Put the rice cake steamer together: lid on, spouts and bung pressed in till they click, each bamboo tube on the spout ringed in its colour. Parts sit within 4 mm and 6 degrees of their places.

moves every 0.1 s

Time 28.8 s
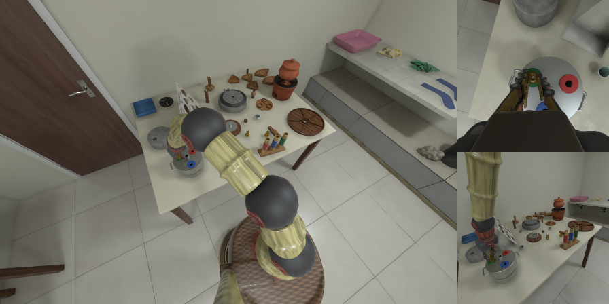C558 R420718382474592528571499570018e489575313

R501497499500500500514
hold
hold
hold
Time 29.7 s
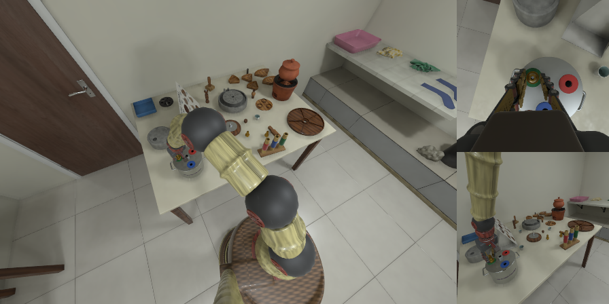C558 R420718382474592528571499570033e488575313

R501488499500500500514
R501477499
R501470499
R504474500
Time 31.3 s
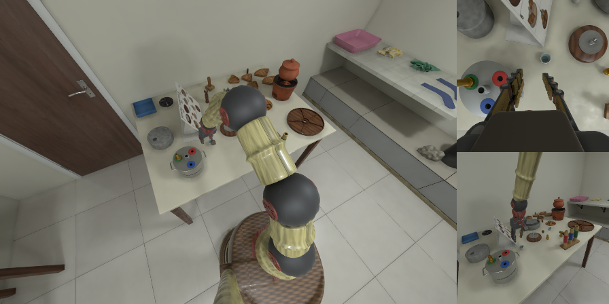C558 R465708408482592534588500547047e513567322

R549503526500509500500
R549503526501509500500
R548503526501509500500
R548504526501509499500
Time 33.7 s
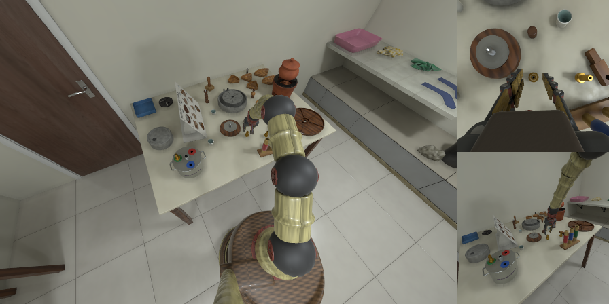C558 R538734451498592539600500505047e543596348

hold
R500498499
hold
hold
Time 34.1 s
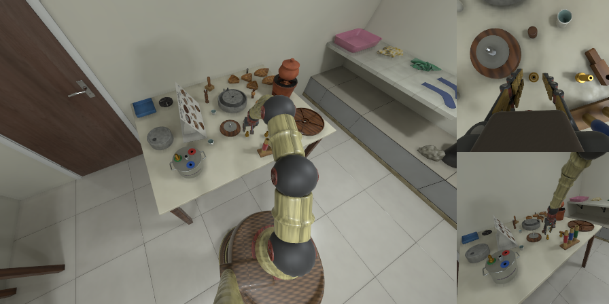C558 R538734451498592539600500505047e543596348

R501508499500500500492
R502516500
R502523499
R501521500
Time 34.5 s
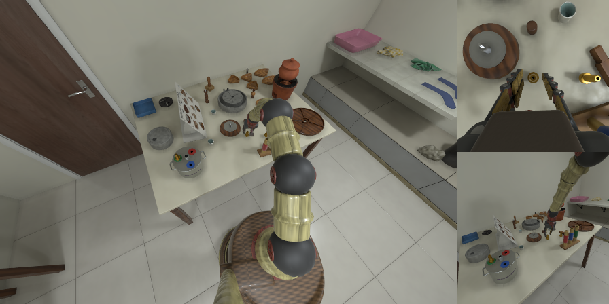C558 R538741451498592538600500505044e543600350

R501518499
R501512499
R501506499
hold
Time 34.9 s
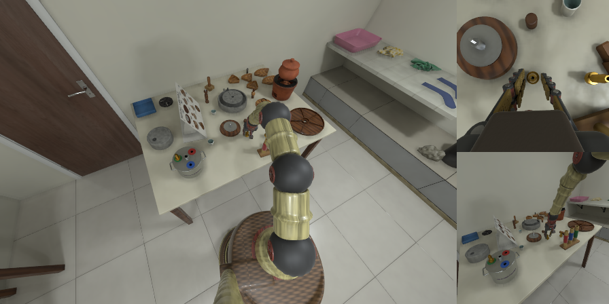C558 R539747451498592539600500505039e543605352

R500498499
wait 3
R501497499
hold
hold
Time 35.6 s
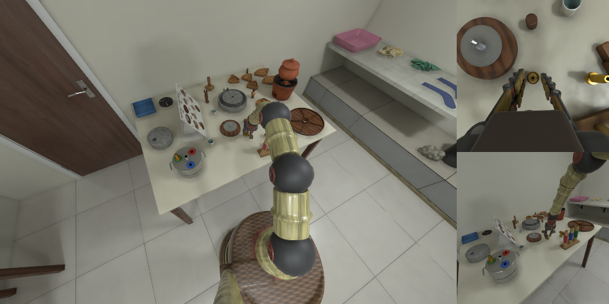C558 R539746451498592539600500505039e543605352

hold
R500498499500500500462
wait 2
R501498499
hold
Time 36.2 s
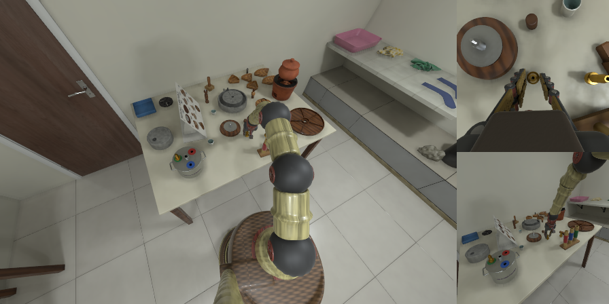C558 R539746451498592539600500505030e543605352

hold
hold
hold
hold
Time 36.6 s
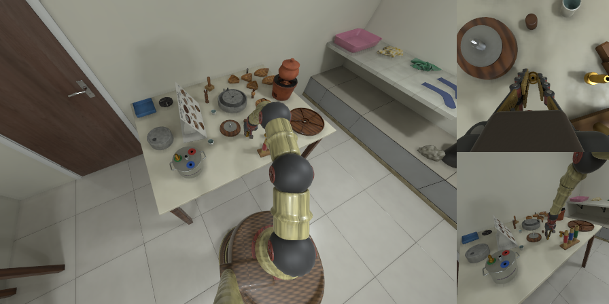C558 R539746451498592539600500505019e543605352

hold
hold
hold
R500496499
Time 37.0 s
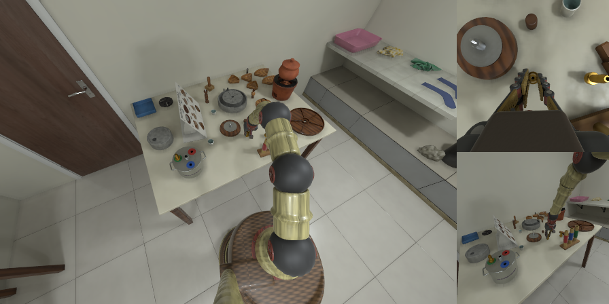C558 R539746451498592539600500505019e543605352

R500487499
R500475498
R496461496
R491451494500499500500
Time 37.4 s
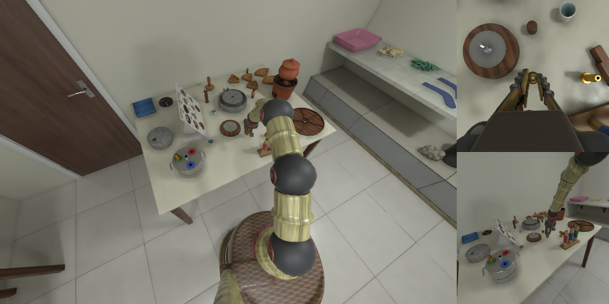C558 R538738450498592539600500505019e543598349

R484448490500497500500
R476452486499496500500
R468459481499495500500
R463464479500495500500
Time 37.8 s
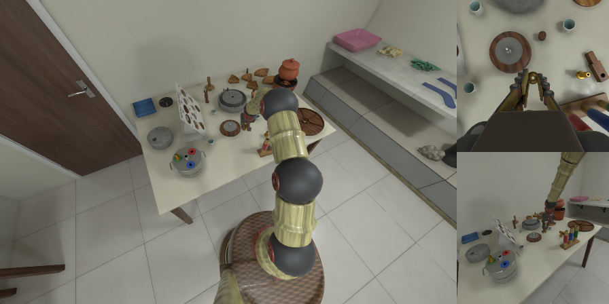C558 R528718445496592539600500510019e539582341

R459471476500494500500
R457476474499493500500
R456482473499492500500
R455485473499492501500
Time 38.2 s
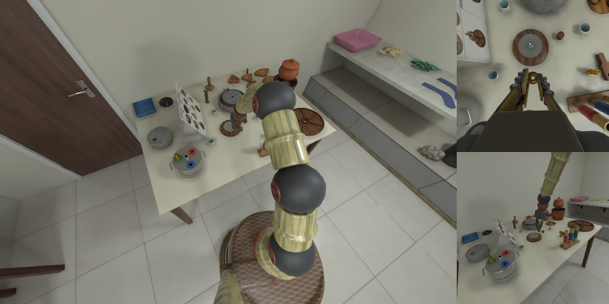C558 R511708435493592538598500519019e531572333

R454489472500492501500
R453490472500491500500
R453493472500491500500
R453494472499491501500
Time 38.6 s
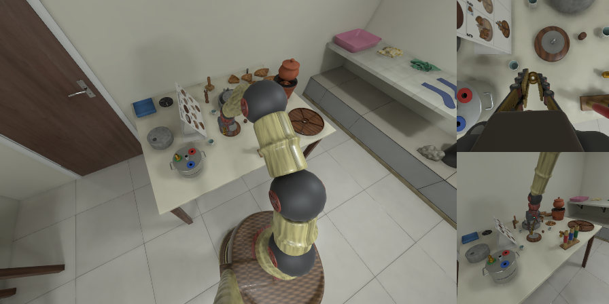C558 R491705424488592537595499531019e523567326

R454497471499491501500
R454498472500491500500
R453499472500491500500
R453500471500491501500
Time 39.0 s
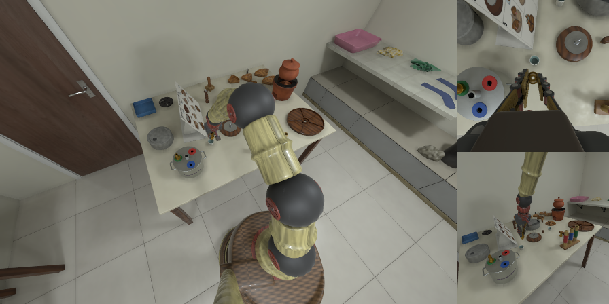C558 R471705413484592535590499543019e515565321

R454502471500491501500
R455503472500491501500
R456504474499492501500
R460505476499492501500
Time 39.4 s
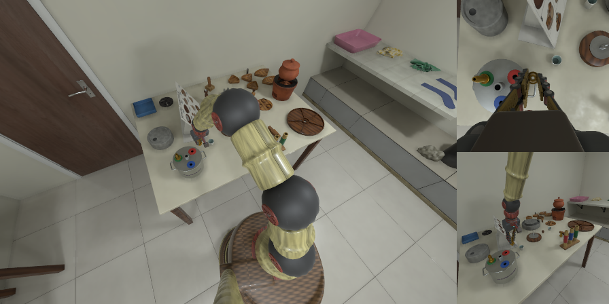C558 R452707401479592533585500553019e506566317

R468505480500493500500
R477505485500495501500
R488507491
R497510496
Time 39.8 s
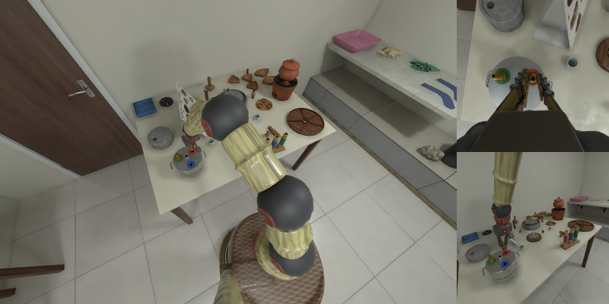C558 R442709395477592531580500559019e501569316

hold
R501501499
hold
hold
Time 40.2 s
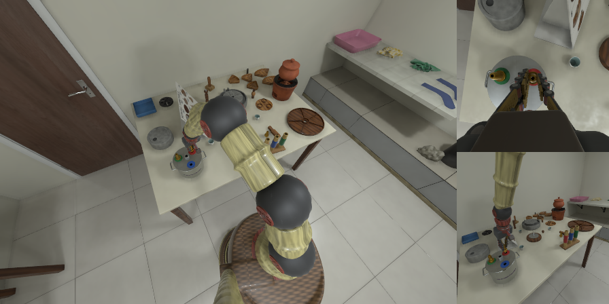C558 R441712395476592531580501559019e500570316

hold
R501499500
R502501501
R502503501
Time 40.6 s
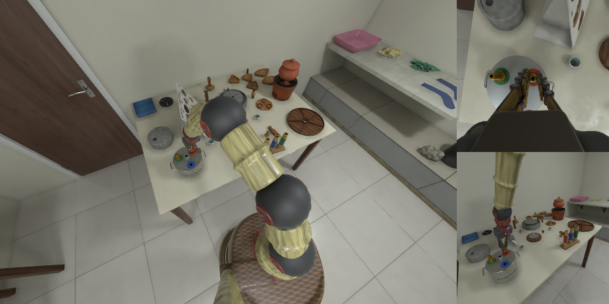C558 R441713395477592531580501559019e500571317

R502504500
R501504499
R501504498
R501503498
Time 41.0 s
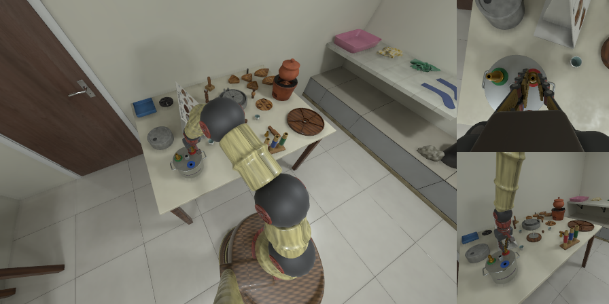C558 R441716395477592531580501559019e499572318

R502503499
R501503499
R501504499
R501504499
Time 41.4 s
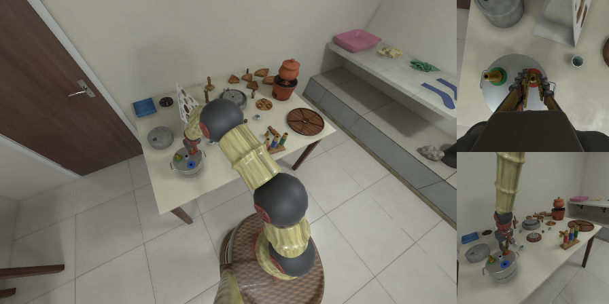C558 R441718395477592531580501559019e499574319

R502503498
R502506498
R502508498
R503510497
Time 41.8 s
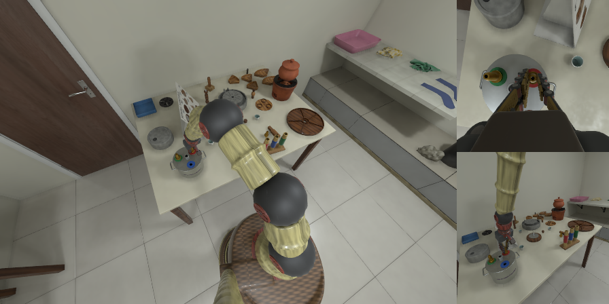C558 R440718396476592532580501559019e498574320

R503513497
R503515497
R503518496499500499500
R503519496
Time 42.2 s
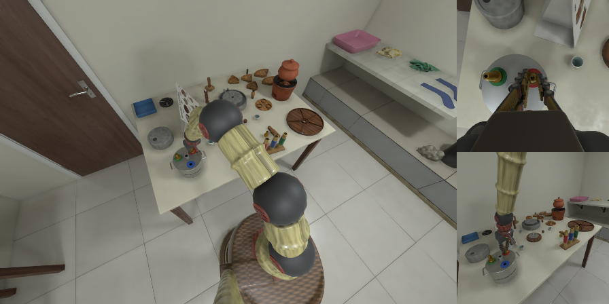C557 R440718397476591532580500559019e497575321

R503521496
R503524496
R500499500500500500500
hold
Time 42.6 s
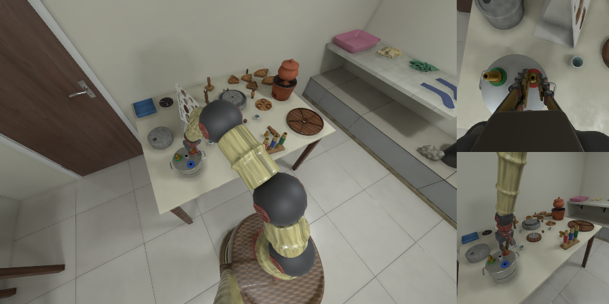C558 R440718396475591533580500559019e497575320

hold
hold
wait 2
R502499498500500500514
hold
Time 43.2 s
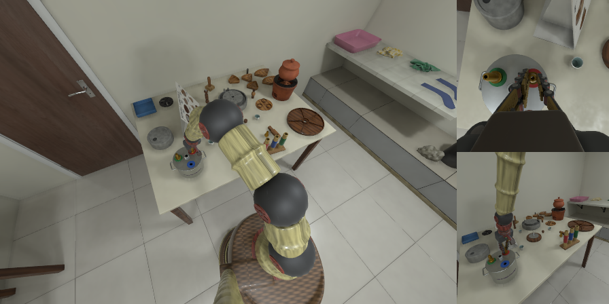C558 R441718396476591533580500559019e498574318

hold
hold
hold
hold
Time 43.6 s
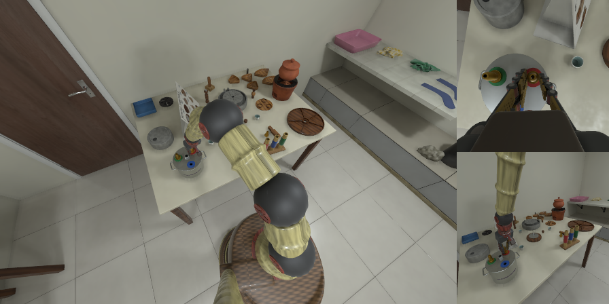C558 R441719395476591533580500559032e498574318

hold
hold
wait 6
R502486499500500501514
R502474499
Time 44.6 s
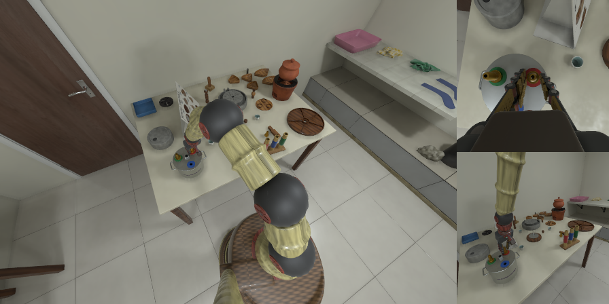C558 R441717395476591532580500559033e499573318

R502468500
R505474500500501499500
R515483505500503499500
R527492510500505500500
